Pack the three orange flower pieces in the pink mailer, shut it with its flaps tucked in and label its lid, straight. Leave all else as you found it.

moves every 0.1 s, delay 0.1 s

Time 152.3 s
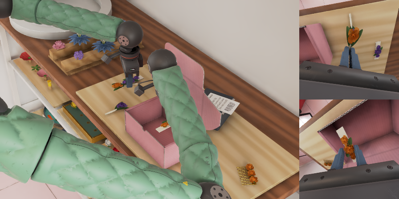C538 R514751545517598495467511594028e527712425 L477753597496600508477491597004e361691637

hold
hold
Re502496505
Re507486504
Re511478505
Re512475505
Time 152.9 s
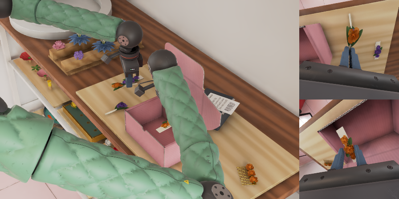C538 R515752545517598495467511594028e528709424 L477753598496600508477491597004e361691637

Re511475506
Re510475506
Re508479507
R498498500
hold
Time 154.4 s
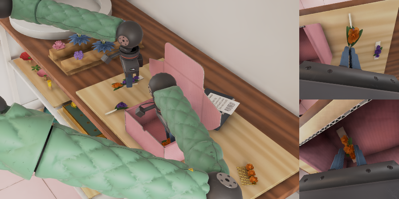C538 R515774545516599495467510594028e531704425 L477753597496600508477491597004e361691637

R498504500
hold
hold
hold
hold
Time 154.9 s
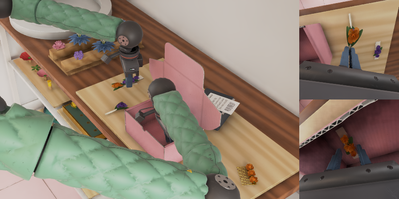C538 R515777545516599495467510594041e530705425 L477753598496600508477491597004e361691637

R499479500 L501497497500499500500
R499459500 L504495493501497500500
R500448499500501500500 L512491483502494500500
R502450494500503500500 L520488472503490501500
R508459484501512501500 L528488463504487501500e549502480
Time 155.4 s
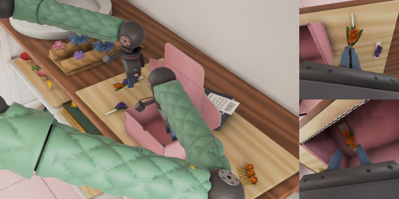C538 R515765545517598495467510594041e532700424 L479752595496599509473490596004e364692636

R516468472502521501500 L531492459505485501500e553502476
R523478461503529501500 L531499458505485501500
R526481456504533501500 L529506460505486501500
R528484456503535501500 L524509466504488501500
R528486460503535502500 L517507476503491500500
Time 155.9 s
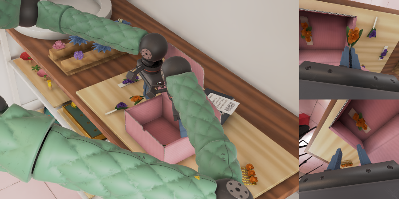C538 R524749530513599494505505600041e534693408 L495750575490598515451482585004e388694624

R531491467503536502500 L509504487501494500500
R535497474503536501500 L502501495
R540503483503536501500
R544508489504536501500 L499499500
R547513496504536501500
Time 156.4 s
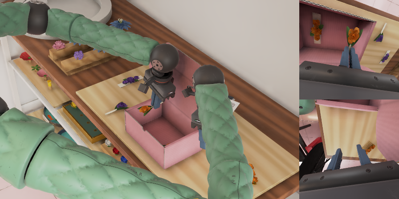C538 R542747515506600494564501577041e532691392 L500753568488598517443479580004e395697619

R548517501504535501500
R547517505503533500500
R543515505503530500500
R535512504502525500500
R527510503502520500500
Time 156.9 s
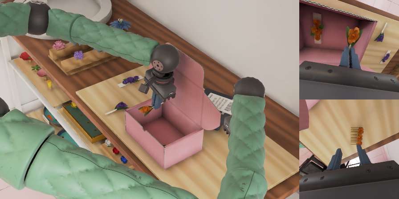C538 R567755515500600498596500526041e531695394 L501753568488598517443479580004e396697618

R518506503502513499500
R510502502501507499500
R503499501
hold
hold
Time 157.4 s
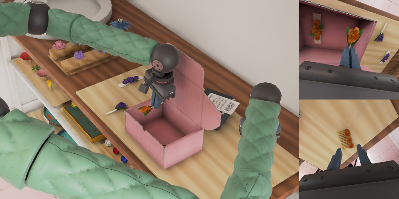C538 R576759516500600500600500505041e531697397 L501753568488598517443479580004e395697619

hold
hold
R498498501
hold
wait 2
R499519499 L498517500
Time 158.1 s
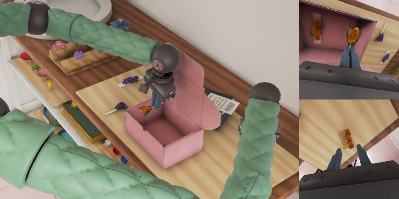C538 R576759516500600500600500505041e531697397 L501753568488598517443479580004e395697618

R499540498500499500500 L499535500e503515491
R499547498 L499546500501500499500e502519489
R500536499500499500497 L500541500e502517489
R499526499 L498537500e502518489
R498515499500500499497 L498527500e503514491
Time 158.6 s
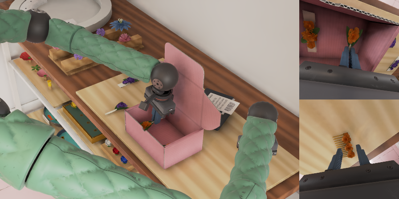C538 R576777516500600500600500506038e529702399 L501771568488598517443479579004e395703616

R498506500 L498518500
R498501500500500500497 L498510500
L499503500
R500498500500500500497
hold
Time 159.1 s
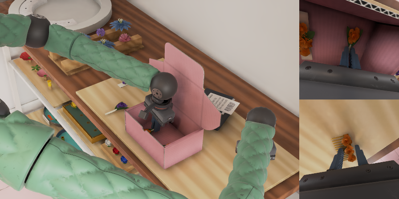C538 R576780516500600500600500506029e528704399 L501779568488598517443479580004e394707614

R499498500500500500497
hold
R499498500500500500497
hold
L498499500500500500512
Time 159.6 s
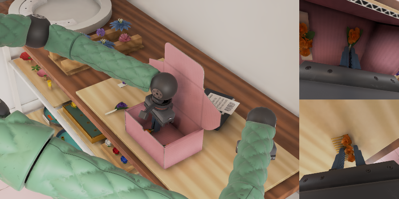C538 R576780516500600500600500506025e528705400 L501779568488598517443479580004e394707614

hold
R498498500500500499497
hold
R498498499500500500500
hold
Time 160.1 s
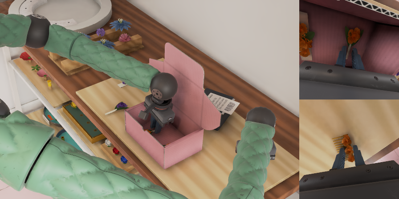C538 R576780516500600500600500507023e528705399 L501779568488598517443479580016e394707614

R499498500
hold
hold
R499476500 L499477500
R497455499500499500500 L499455500
R490447497500494500500 L499442501500501499500e506476508
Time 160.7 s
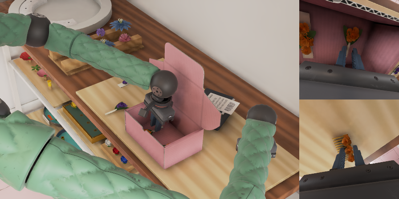C538 R576775516500600500600500507023e528704399 L501774568488598517443479580016e394707615

R479455493500487500500 L496447504499504498500e502476510
R466464488500479500500 L493455516497513494500e486478519
R456474486500472500500 L489467528494523490500e466483528
R449481486500467500500 L485475539492531486500
R445483489500463500500 L482477544491537483500
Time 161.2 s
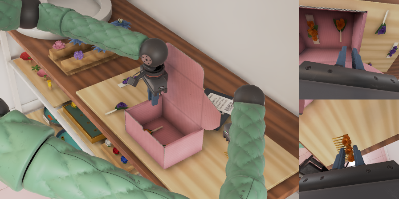C538 R561756511501600500592499540023e530694389 L498751576502599513462489592016e387695625

R447487499499462500500 L481479544491539482500
R451490510499462501500 L481479544491539481500
R459495521500465501500 L482481541492537482500e442492519
R464497529500467501500 L483481539492535483503e450488515
R466499536500467500500 L488479534492534484500e464493509
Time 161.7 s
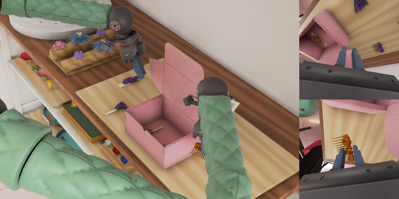C538 R537751514500600501549499587023e529692386 L488741598534593485527505596016e351690640

R467500541500467500500 L493478530492535484500
R468501545500467500500 L503479520493534484500
R466500549500465500500 L517477510493532485500
R465501549500464500500 L522481501494525488500
R467501547500465500500 L515488498497513493500
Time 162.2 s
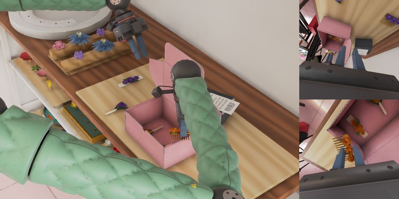C538 R520752537500600500490500599023e532697408 L491730609538578451577502564019e341690642

R470500542500469500500 L504495498500504498500
R474498535500474500500
R479499526500480500500 L498497498500500500500
R487499517501487500500
R493500509501493500500
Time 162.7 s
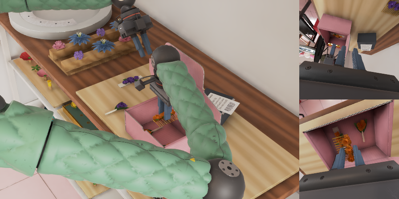C538 R507753556500600500446500584023e533699430 L493729609538576447581500558019e345692640

hold
hold
L499499499
R499498499
hold
hold
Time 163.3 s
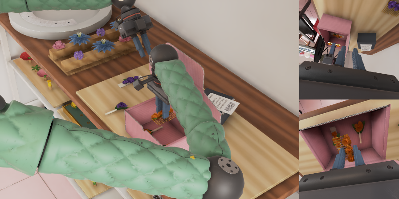C538 R506753557500600500442500582023e532699433 L493729609538576447581500558019e345692640

R500499499
hold
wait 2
R499516499
R499534499499500500500
R499545498
